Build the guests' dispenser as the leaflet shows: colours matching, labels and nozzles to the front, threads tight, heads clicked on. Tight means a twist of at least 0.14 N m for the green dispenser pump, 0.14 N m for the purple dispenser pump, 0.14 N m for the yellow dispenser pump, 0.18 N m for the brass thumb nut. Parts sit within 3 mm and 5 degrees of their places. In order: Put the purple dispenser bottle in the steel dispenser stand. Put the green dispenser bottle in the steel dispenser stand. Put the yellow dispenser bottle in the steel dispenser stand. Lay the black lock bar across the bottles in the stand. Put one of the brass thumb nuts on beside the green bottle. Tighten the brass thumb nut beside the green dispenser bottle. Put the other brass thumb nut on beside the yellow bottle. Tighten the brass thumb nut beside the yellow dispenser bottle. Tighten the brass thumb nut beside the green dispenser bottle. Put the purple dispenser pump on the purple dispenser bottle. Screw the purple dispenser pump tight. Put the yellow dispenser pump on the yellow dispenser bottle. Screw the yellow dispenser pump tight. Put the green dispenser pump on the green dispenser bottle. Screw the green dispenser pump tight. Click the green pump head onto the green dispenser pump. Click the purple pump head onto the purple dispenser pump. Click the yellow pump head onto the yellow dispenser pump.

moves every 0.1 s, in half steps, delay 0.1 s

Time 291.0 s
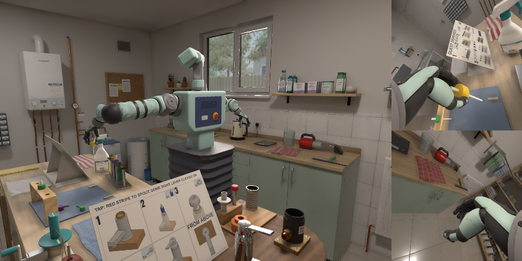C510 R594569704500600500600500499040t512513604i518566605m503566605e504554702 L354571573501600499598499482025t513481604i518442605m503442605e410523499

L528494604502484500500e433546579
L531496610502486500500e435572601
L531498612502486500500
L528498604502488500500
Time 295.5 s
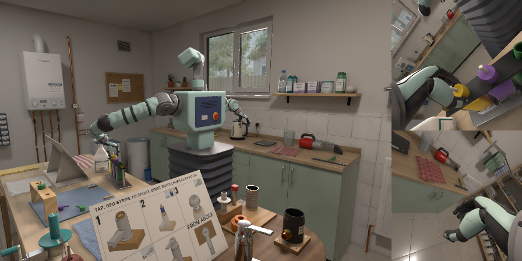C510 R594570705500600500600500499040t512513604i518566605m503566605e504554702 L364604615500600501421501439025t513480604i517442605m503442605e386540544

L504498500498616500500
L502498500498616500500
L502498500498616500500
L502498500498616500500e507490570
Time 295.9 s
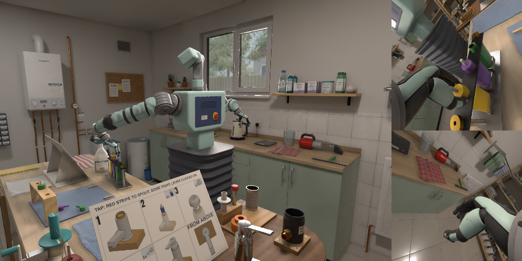C510 R594570705500600500600500499040t512513604i518566605m503566605e504554702 L364604615501600502403500522025t513481604i517442605m503443605e384541565

L500498500498616502500
L500498500498616502500e503492526
L502498500498598500500
L502498500498554500500
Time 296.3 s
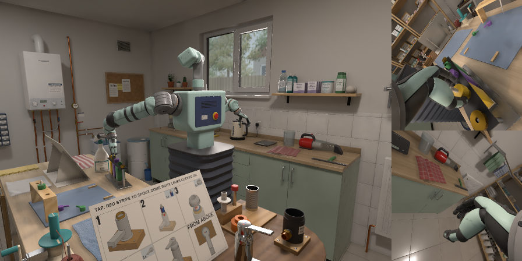C510 R594570705500600500600500499040t512513604i518566605m503566605e504554702 L364604615501600500454500589025t513481604i517442605m503443605e385539575

Le499494506
hold
hold
hold
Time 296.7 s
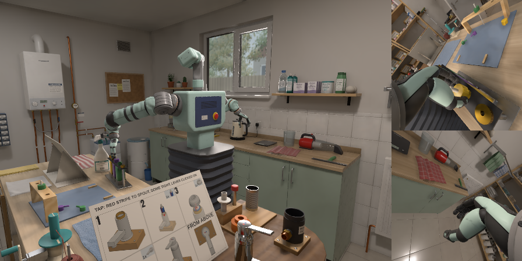C510 R594570705500600500600500499040t512513604i518566605m503566605e504554702 L364604615501600499467501594025t513481604i517442605m503443605e384538575

L502498498500498500500t499494499i500505499m500502499
L502496498500494500500t500499500i500501500m500501500
L502494498500488500500t500501500i500499500m500499500
L502490498500480500500t500501500i500498500m500498500
L500480498500462500500t500502500i500498500m500497500
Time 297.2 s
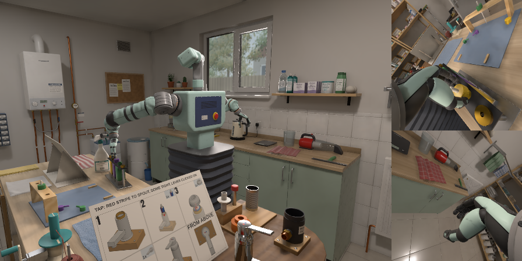C510 R594570705500600500600500499040t512513604i518566605m503566605e504554702 L364604615501600499460501592028t513482604i518441606m503442605e384537576

L500472498500442500500t500502500i500497500m500497500
L502478498500424500500t500504500i500497500m500497500
L502488496500410500500t500502500i500497500m500497500
L502494498500404502500m500497500
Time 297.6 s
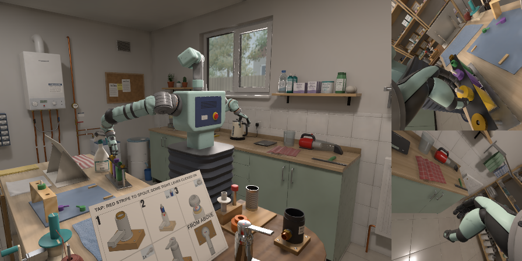C510 R594570705500600500600500499040t512513604i518566605m503566605e505554702 L364600615501600500422501562034t513485604i518438606m503438605e383534573

L504494496500404502500
L504494496502404500500i500499500
L502494496502404500500
L502494498500404500500
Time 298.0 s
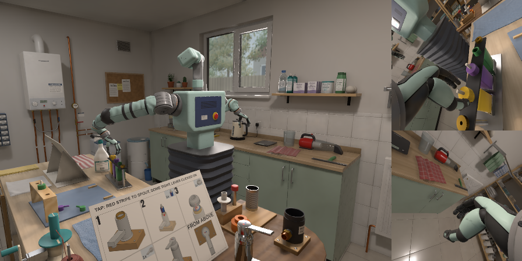C510 R594570705500600500600500499040t512513604i518566605m503566605e505554702 L365599615500600499400500502037t513486604i518436606m503436605e382533563

L504494498502404500500
L504494500502404500500
L504494500502412500500e511476427
L504494498502446500500
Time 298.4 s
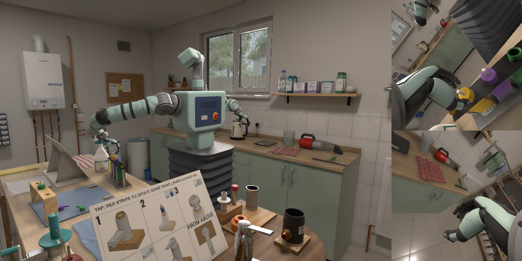C510 R594570705500600500600500499040t512513604i518566605m503566605e504554702 L365599615500600499425499434037t513486604i518436606m503436605e383531545

hold
L502498500502498502500
hold
L502498500500500500500
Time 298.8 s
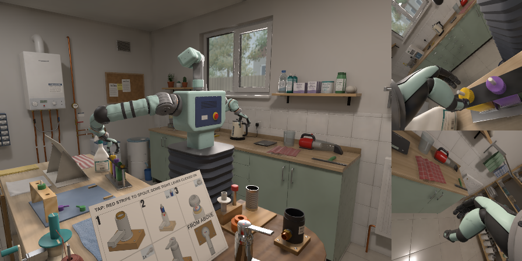C510 R594570705500600500600500499040t512513604i518566605m503566605e504554702 L365598615500600500443500418037t513486604i518436606m503436605e384529540

hold
L504496498500492500500t500497500i500504500m500503500
L502496498500454500500t500491500i500509500m500509500
L500498498498416502500t500497500i500503500m500502500
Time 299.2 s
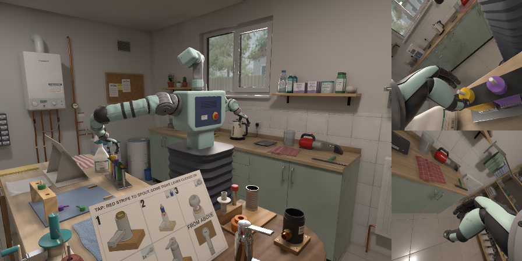C510 R594570705500600500600500499040t512513604i518566605m503566605e504554702 L365598615500600500445500416036t513485604i518437606m503436605e384528539

L502496498500414502500t501487498i500508498m500504499
L504496500502426502500t500498500i500505500m500504500
L504496500502432500500t500497500i500505500
L504496502502434500500t499499501m500504501
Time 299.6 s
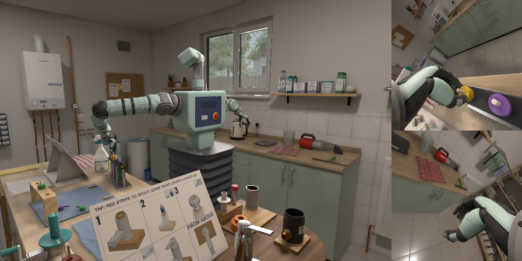C510 R594569704500600500600500499040t512513604i518566605m503566605e504554702 L364598615500600498503498400019t513475604i518445605m503442605e386520532

L504498504500434500500t500494499i500504499m500502499e507522487
L502496502500430502500t500501500i500501500m500501500
L500496498500418502500t500497499i500502499m500502499
L498496500500402502500t501490497i500507498m500505499
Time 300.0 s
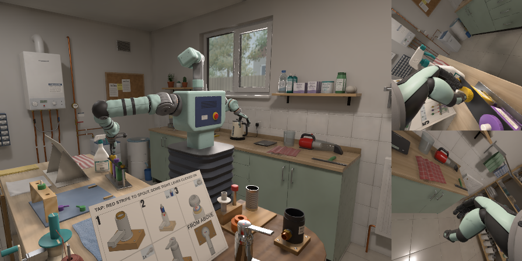C510 R594570705500600500600500499040t512513604i518566605m503566605e504554702 L365599615501600499552498414013t513473604i518449605m503446605e387522530

L498496500500394504500t500500501i500499500m500501500
L498496500498392504500t500498500i500501500m500501500
L500496502498390502500t499506502i500495502m500498501
L500496500498390502500i500497501
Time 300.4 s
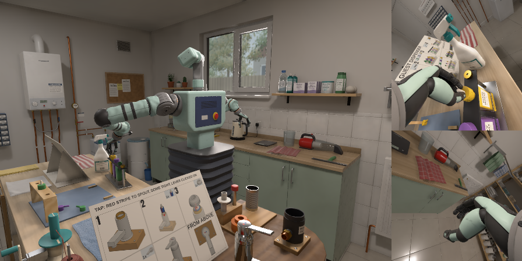C510 R594570705500600500600500499040t512513604i518566605m503566605e504554702 L364598615501600500597499475008t513471604i518450604m503448605e386533537

L502506500496420502500
L502522500496466500500t500501500
L502522498498522500500
L503514494498576500500
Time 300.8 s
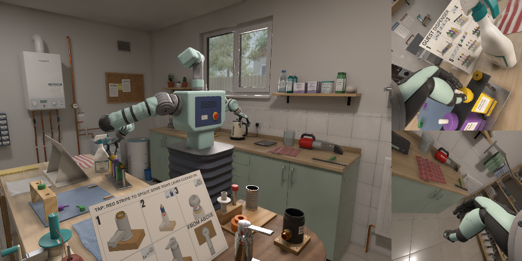C510 R594570705500600500600500499040t512513604i518566605m503566605e504554702 L364600616500600501595500532014t512474605i518447605m503448605e385541550

L503514494498608498500
L502514496500616498500e507450427
L502514496500616498500m501498502
L501514494500618496500i500501500
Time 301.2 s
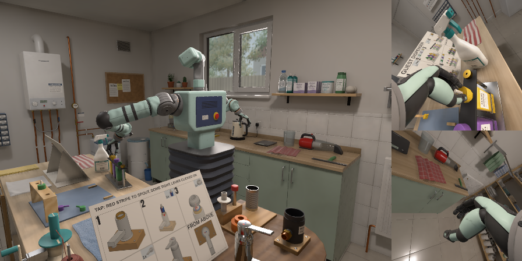C510 R595570704500600500600500499040t512513604i518566605m503566605e504554702 L364600616500600500593500463015t513475605i518447605m503449604e386534536

L501514494500604496500t499498500
L499514494502582498500m500497503
L499514494502570498500m500496503
L497514494500564498500i500501499
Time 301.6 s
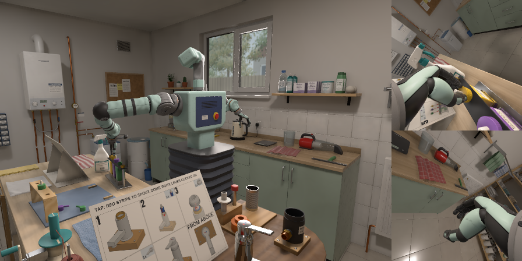C510 R595570705500600500600500499040t512513604i518566605m503566605e504554702 L365600616500600499541499409014t513475605i518447605m504449604e386522531

L495514494500566500500t500497499m500495503e499524508
L496514496500572498500i500502500e504558504
L498514496500578496500m499494504
L498514496500592498500
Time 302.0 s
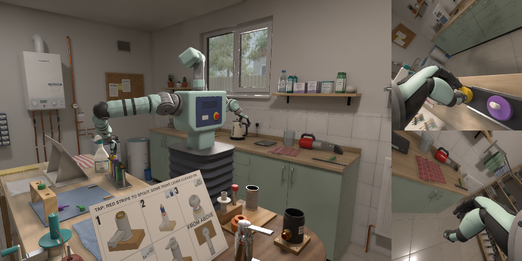C510 R595570705500600500600500499040t512513604i518566605m503566605e504554702 L365600615499600499491499400014t513475605i518446605m504449604e386525533

L498514496500608498500m499493504
L498514498500616498500t498496500
L496514500500616498500i500503499m500492504
L498514498498616498500
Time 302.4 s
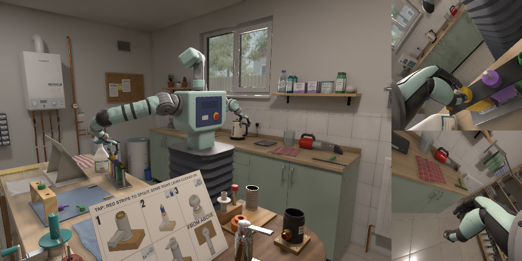C510 R595570705500600500600500499040t512513604i518566605m503566605e504554702 L365600615499600500424499435014t513475604i518447606m503449604e383534546

L498512498498612498500m500492504e498508605
L498500500498572498500m499491504
L502486500498522500500
L504484498500462500500t499499499
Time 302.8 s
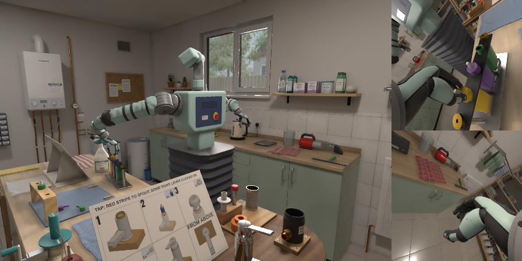C510 R594570705500600500600500499040t512513604i518566605m503566605e504554702 L364600615500600500400500502013t512473605i518446606m504448606e382535564

L504490496500414500500t501502500i500499500m500499500
L504494496500392500500m501505497
L506496495502384502500m501506497
L504496498502384502500e513470408
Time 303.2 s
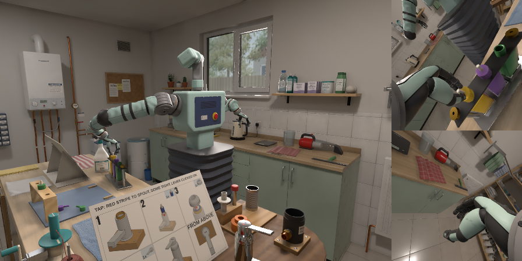C510 R594570705500600500600500499040t512513604i518566605m503566605e505554702 L364599615500600498413499452015t512473604i518448605m503442607e382534550

L502496502502386500500t500501500m500502499
L500496504504398500500
L500496502504414502500
L502496500502420502500
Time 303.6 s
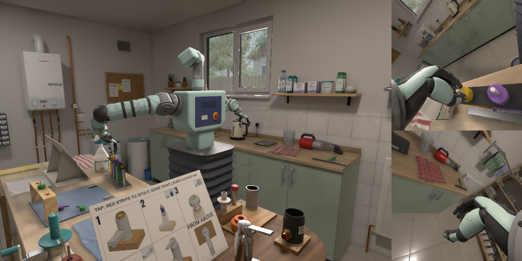C510 R594569704500600500600500499040t512513604i518566605m503566605e504554702 L365599615500600498478498402014t513474605i518448605m504447605e386526533

L506496499502426500500
L506494501502430500500e507512487
L504494502502430502500e514548479
L500498500500416502500e515572488
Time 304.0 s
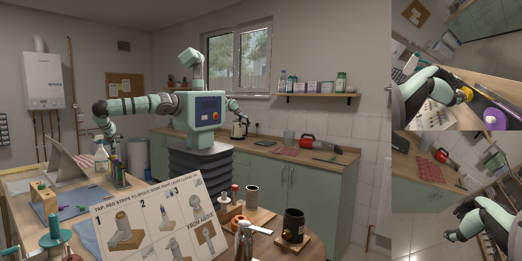C510 R594570705500600500600500499040t512513604i518566605m503566605e504554702 L365599615501600499534498406014t513474605i518448605m504447605e387522530

L498498500500398502500
L496496500500386504500
L498496502498384504500
L500496502498384502500
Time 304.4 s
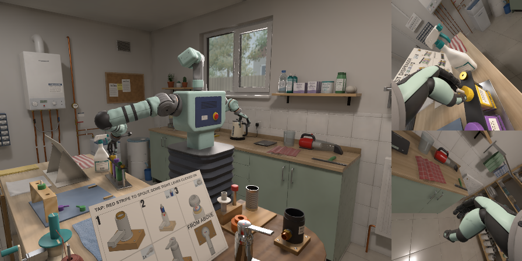C510 R594569704500600500600500499040t512513604i518566605m503566605e504554702 L365599615501600500589499454014t513474605i518448605m504447605e388536532

L500496500496386502500e495548589
L500506500496422502500
L500522500496470502500
L502522498498526500500
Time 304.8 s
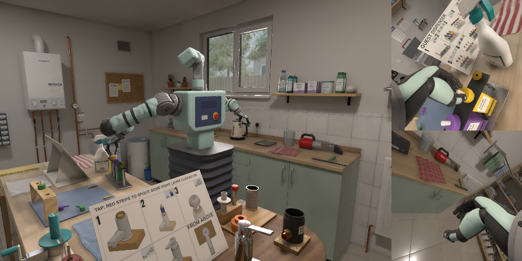C510 R594570705500600500600500499040t512513604i518566605m503566605e504554702 L364599616500600501596499529014t513474605i518448605m504447605e387546547

L506514495498580498500
L503514494498608498500i500499501m500500501
L501516494500618498500t500498500
L501516494500618496500e502434438
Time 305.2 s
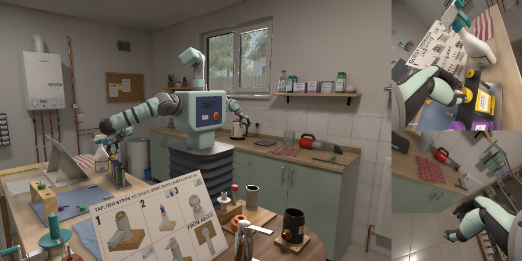C510 R595570705500600500600500499040t512513604i518566605m503566605e504554702 L364601616499600499598501482015t513475605i518448605m504448605e388542538

L503516494500618496500m500499501
L501516494500604496500
L499516494500586496500t500498499i501499501
L497516492500574496500
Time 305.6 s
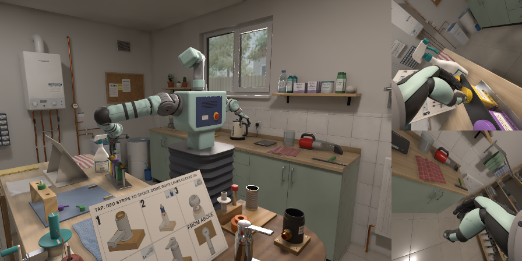C510 R595570705500600500600500499040t512513604i518566605m503566605e504554702 L365601616499600499551500414014t513475605i517448605m504448605e388528529

L495516492500574498500t500497499i501498501m500498502e495506513
L495516494498578498500e503548510
L497516494498582498500m500497502e504566520
L499516494500594496500e496562545
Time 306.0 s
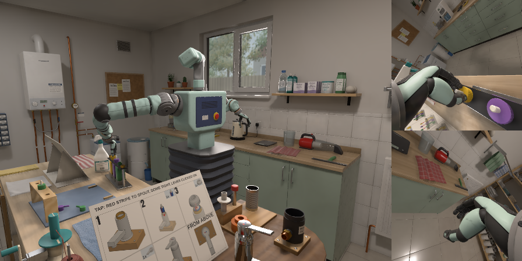C510 R595570705500600500600500499040t512513604i518566605m503566605e504554702 L365601616499600499496499400013t513475604i518448605m504449605e387528531

L498516496500608496500e489548571
L498516498500614498500i500499500m499496502
L500516498498616498500
L500514498498616498500
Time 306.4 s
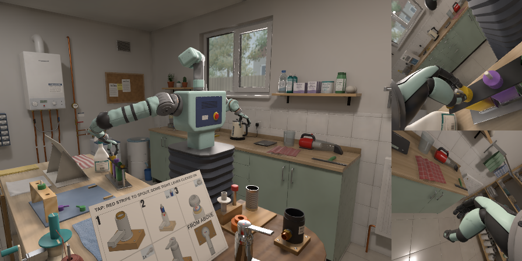C510 R595570704500600500600500499040t512513604i518566605m503566605e504554702 L364601615499600500427500431014t513474604i518446606m504448605e385537544

L498514498498616498500i500501500m500496502
L498514500498582498500
L500514500498534498500
L502514496500510500500i500502499m500496502
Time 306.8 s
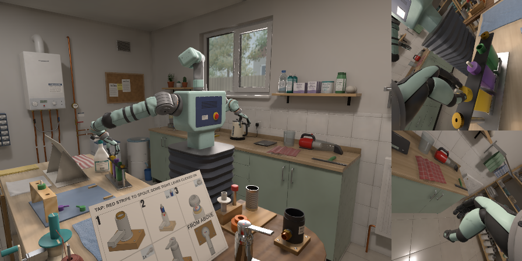C510 R595570705500600500600500499040t512513604i518566605m503566605e504554702 L364601615500600500400500501014t513473604i518445606m503448605e383539564

hold
L500514498t498500501
Li499503500m500495503
hold
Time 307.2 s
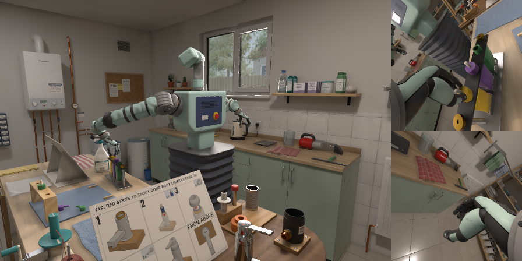C510 R595570705500600500600500499040t512513604i518566605m503566605e504554702 L364601615499600500400499505014t513473604i518446605m503448605e383539565

L502502498
L502488498500498498500i499504499
L502484498500464498500t499501500
L504488498500418500500t500501500i500500499m501500500e497490430
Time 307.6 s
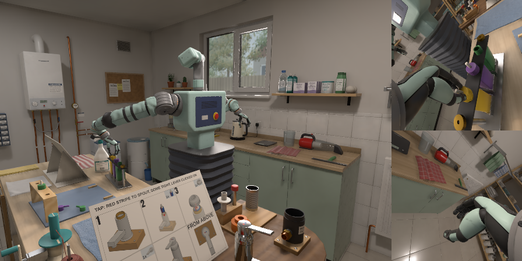C510 R594570705500600500600500499040t512513604i518566605m503566605e504554702 L364600615499600499400500505014t512473605i517448606m503445607e383538564

L506494495502394500500m500503498e503490407
L506496495502386500500t501500499i501498500m500504498
L504494498502386502500t501500500
L502496500504386502500t501500500
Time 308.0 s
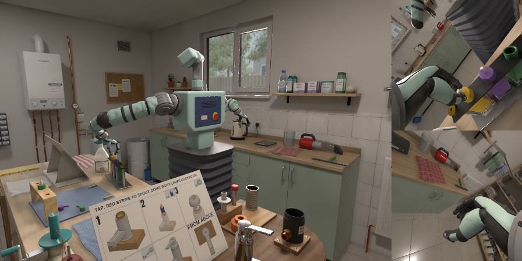C510 R594569705500600500600500499040t512513604i518566605m503566605e505554702 L365599615500600498423498437014t512474605i517448605m503446606e384536545

L500496502504392502500
L500496502502404502500
L502496502502412500500
L504496502504416500500
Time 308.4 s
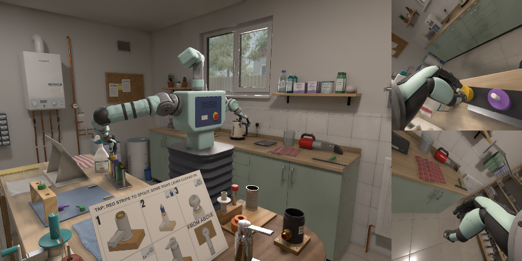C510 R594570705500600500600500499040t512513604i518566605m503566605e504554702 L364599615500600497501497400014t513474605i518448605m503447605e387526530

L506496501504420502500e512520481
L506496499502418502500e517556486
L500496498500402502500
L498496500500390502500
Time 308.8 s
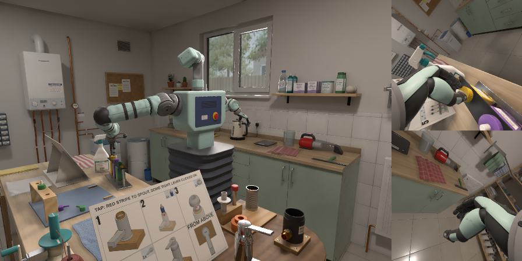C510 R594570705500600500600500499040t512513604i518566605m503566605e504554702 L365599615501600499553498415014t513474605i518448605m503447605e389531527

L496494502500384504500
L498494502498384504500
L500496502496384502500
L500500500496400502500e500548586
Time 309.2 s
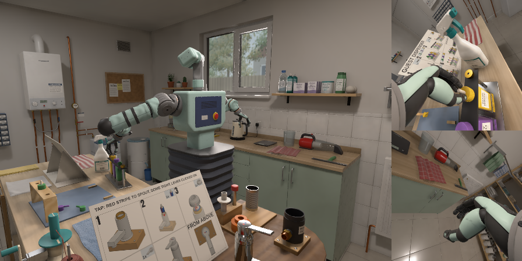C510 R594570705500600500600500499040t512513604i518566605m503566605e504554702 L364599615502600501599499485014t513474605i518448605m503447605e390545537

L502514500496446504500
L502524498496498502500
L502516496498554500500
L503516494500596498500
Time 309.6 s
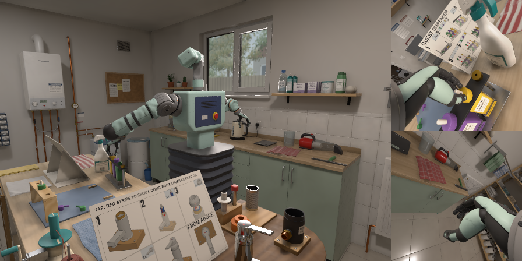C510 R594570705500600500600500499040t512513604i518566605m503566605e504554702 L364601616500600500596500528013t512474604i518448605m503448605e390552547

L501516494500614498500t500501500e498440420
L499516494498618498500
L499516494500618498500i500500501m500499501
L501516494500614498500m500498501
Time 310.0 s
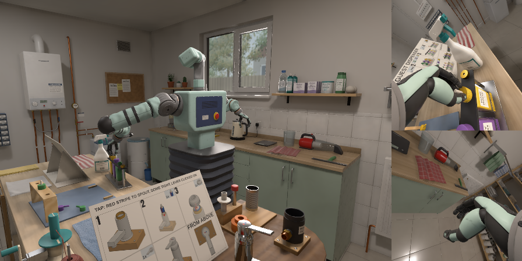C510 R595570704500600500600500499040t512513604i518566605m503566605e504554702 L365601616500600499587500451012t513473604i518447605m503448605e389539532

L499516494500598498500t499502500
L497516492500584496500i500499501
L495516492500578498500m500497501
L495516492500580498500t500500501i500498501e499526512
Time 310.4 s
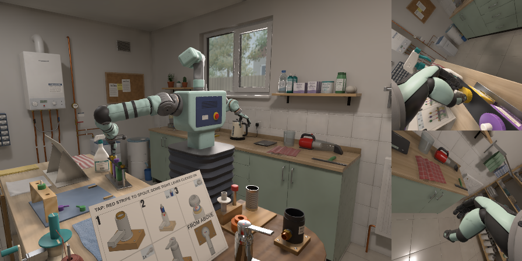C510 R595570705500600500600500499040t512513604i518566605m503566605e504554702 L365601616500600499530499405013t513475604i518449605m504448605e387527529

L497514492500584498500e502556520
L497516492500594498500t500499500i500497501e496554541
L497516494498606498500t500498500m500497502
L500516496498614498500i501498501
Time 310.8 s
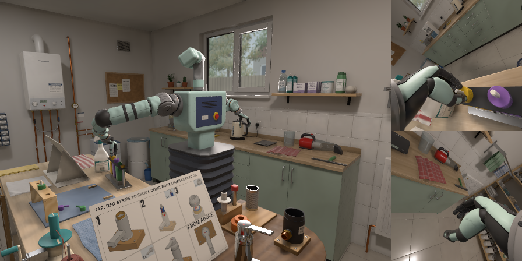C510 R595570705500600500600500499040t512513604i518566605m503566605e504554702 L365601615499600500467500406015t513475605i517448605m504447605e387534534

L498516496498616498500
L498516496498616500500
L498516496498618500500t500498499
L498506496498592500500
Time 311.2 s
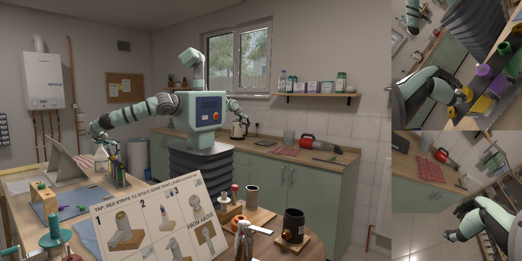C510 R595570705500600500600500499040t512513604i518566605m503566605e504554702 L365601615500600501407500464015t513475605i518448606m504447605e384539554

L500492496498544500500t500498499
L502484496498486500500
L504486496498428502500t500501500i500500499m499500500e496488438
L506492495500396502500t500501500i500501499m500502499e501490409
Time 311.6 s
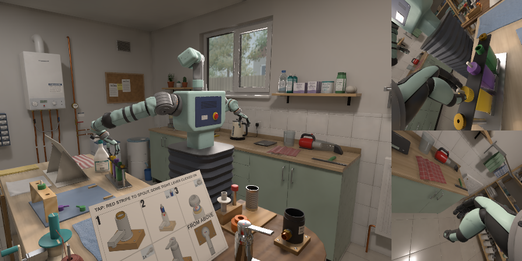C510 R594570705500600500600500499040t512513604i518566605m503566605e504554702 L364600615501600500400501497015t513473604i518446606m504445607e383538562

L504494496502386502500e510490399
L502494498502386500500
L502496502502386500500
L502498504502390502500
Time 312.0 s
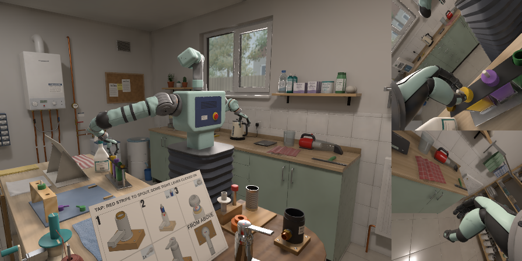C510 R594569704500600500600500499040t512513604i518566605m503566605e505554702 L365599614500600498435498424014t513474604i518447605m504447606e385535541

L500496502502402502500
L500496500504410502500
L504496500504416502500
L508494501502420500500e510514483
